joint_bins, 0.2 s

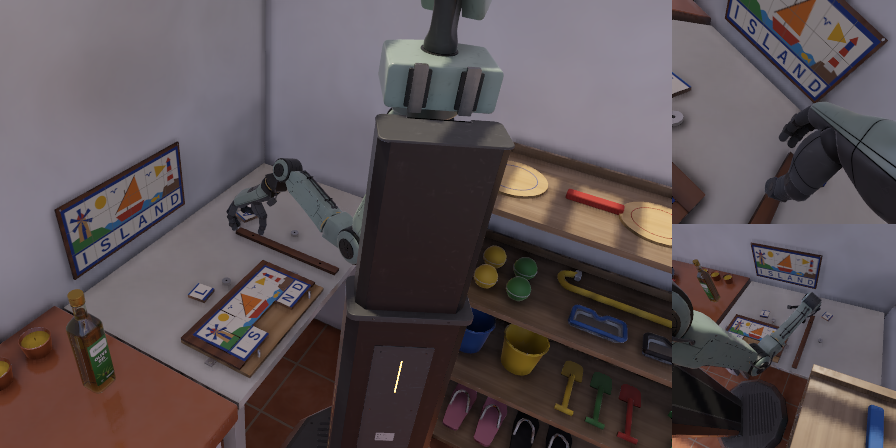R joints -38 12 92 21 -75 -34, 460 409 79, -1 -1 -100, 30 95 -1, 66, tips 19 13 149, 31 99 150, 8 99 150, -14 48 80. Torso joints 715. Base. Camera -954 224 1145, 81 -6 -59, -1 -100 8

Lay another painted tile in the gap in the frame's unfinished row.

131 144 104 110 147 157 147 128 128 128 128 128 128 128 128 128 128 128 128 128 128 128 128
